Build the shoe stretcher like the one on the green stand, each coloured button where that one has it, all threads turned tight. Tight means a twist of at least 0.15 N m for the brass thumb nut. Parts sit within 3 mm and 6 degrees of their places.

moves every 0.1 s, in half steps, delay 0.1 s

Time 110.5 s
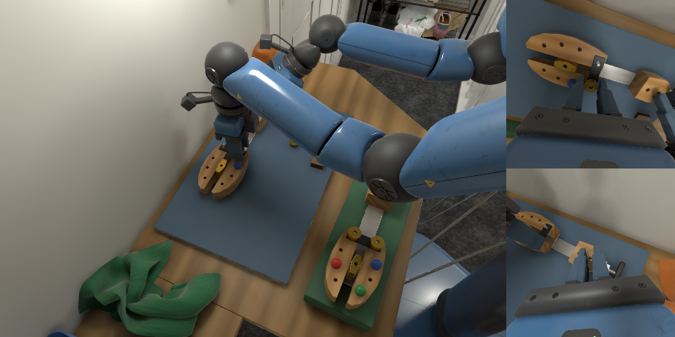C555 R486655403430570487482500598013e604619390 L479658370500600499512501599027e540606320

L498500500500386500500
L500500500500384500500
L500500502500382500500
L500500502500384500500
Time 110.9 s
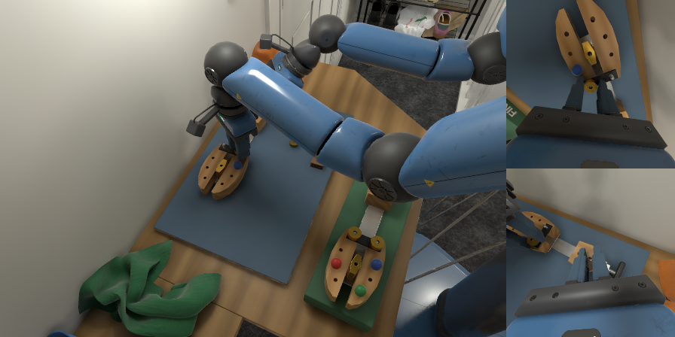C555 R486655403430570487482500598013e604619390 L479658370500600499431501573027e540606320

L498500502500384500500
L498500500500382500500
L498500500500382500500
L500500500502384500500
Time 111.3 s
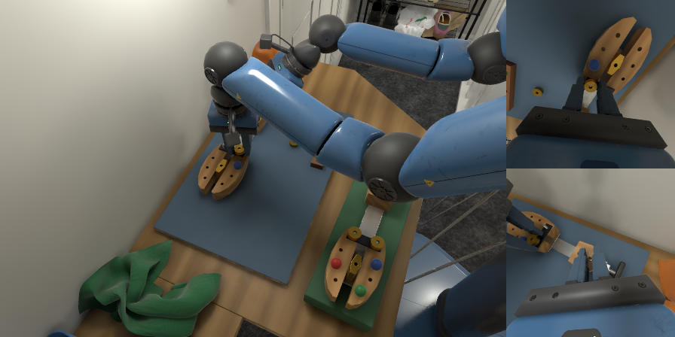C555 R486655403430570487482500598013e604619390 L479658370500600500400500492027e539606320

L500500500502384500500
L500500500500384500500
L498502502500384498500
L498502502500384498500
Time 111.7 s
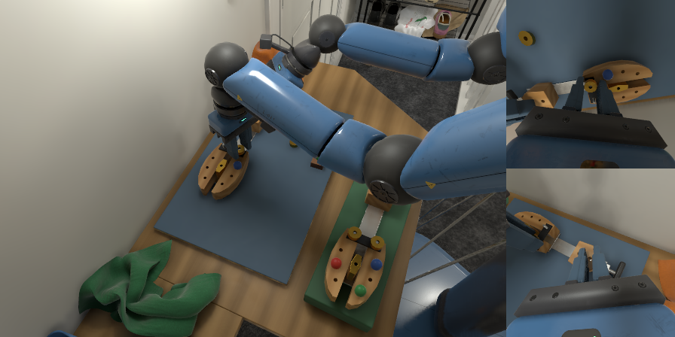C555 R486655403430570487482500598013e604619390 L479658370500600501443500418027e540606319

L498500500500382500500
L500500500500382500500
L500500500500384500500
L500500500500384500500
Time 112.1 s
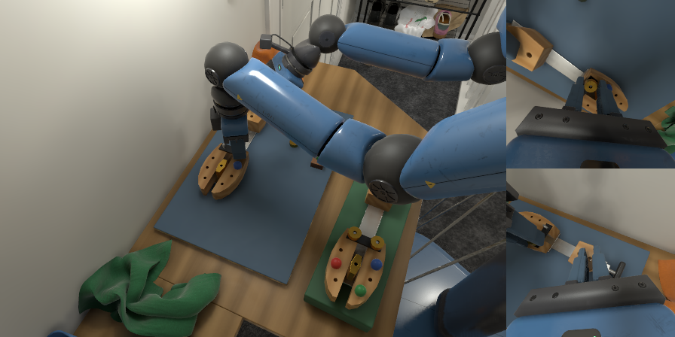C555 R486655403430570487482500598013e604619390 L479658370500600501528501404027e540606319

L500500500500384500500
L498500500500384500500
L498500500500384500500
L498500500500384500500
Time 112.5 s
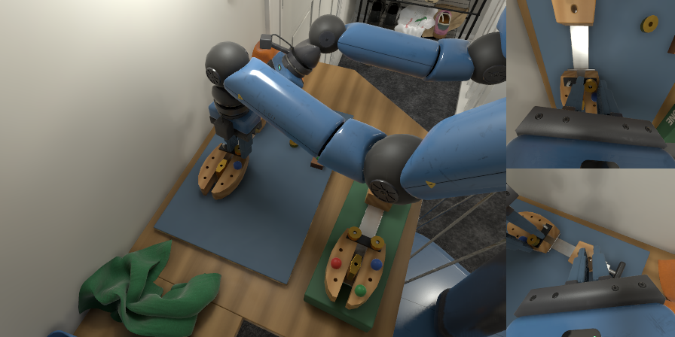C555 R486655403430570487482500598013e604619390 L479657370499600500592501461027e540606319

L500500500500392500473
L500500502500432500500
L500500502500476500500
L498500500
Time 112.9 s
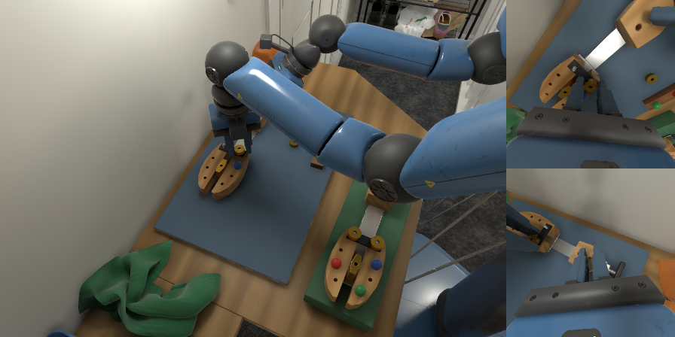C555 R486655403430570487482500598013e604619390 L479657370500600500597501523027e540606320

hold
hold
L498502500500508500500
L498502500500550500500
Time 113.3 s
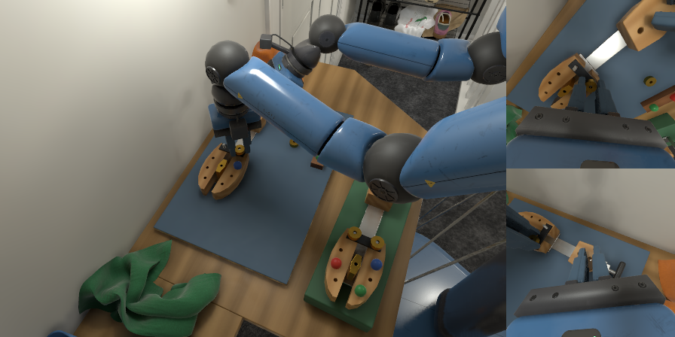C555 R486655403430570487482500598013e604619390 L479657370499600500597501523022e540606320

L498502500500594500500
L498502500500612500500
L498502500500616500500
L498502500500616500500
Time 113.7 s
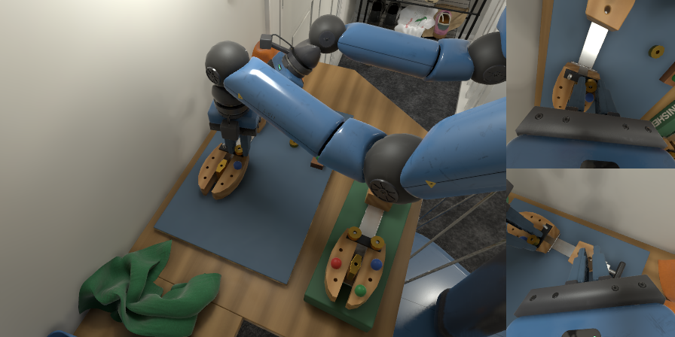C555 R486655403430570487482500598013e604619390 L479657371499600500590501456022e540606319

L498502500500616500500
L498502500500618500500
L498502500500616500500
L498502500500616500500
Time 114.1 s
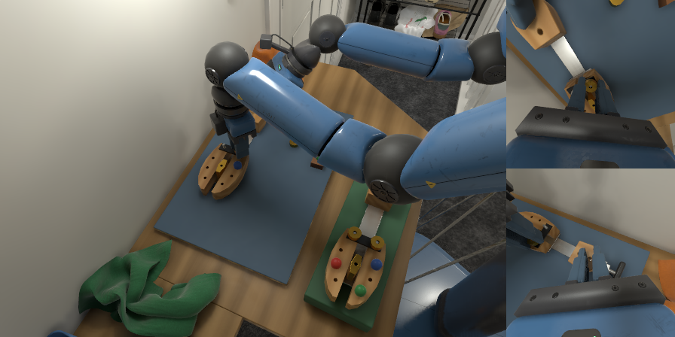C555 R486655403430570487482500598013e604619390 L479657370500600501522501402022e540606319

L498502500500618500500
L498502500500616500500
L498502500500616500500
L498502500500618500500
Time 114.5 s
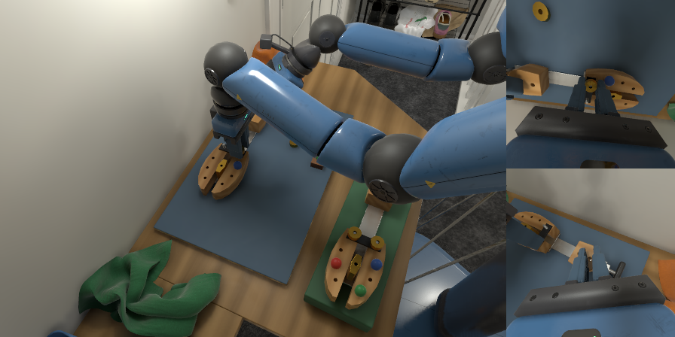C555 R486655403430570487482500598013e604619390 L479657370501600501438501421022e540606319

L500502500500618500500
L500502500500616500500
L500502500500616500500
L500502500500616500500
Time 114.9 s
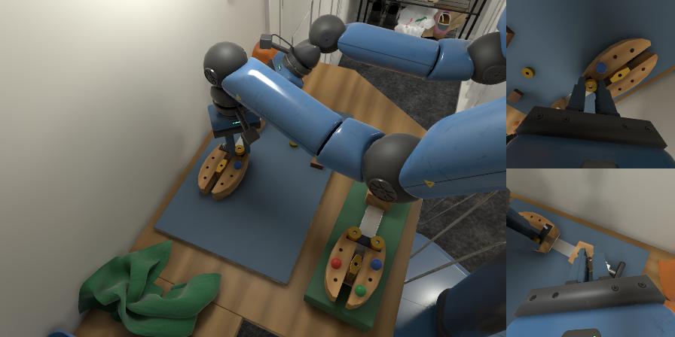C555 R486655403430570487482500598013e604619390 L479657370501600500400501499022e539606319

L500502500500616500500
L500502500500618500500
L500502500500616500500
L500502500500616500500
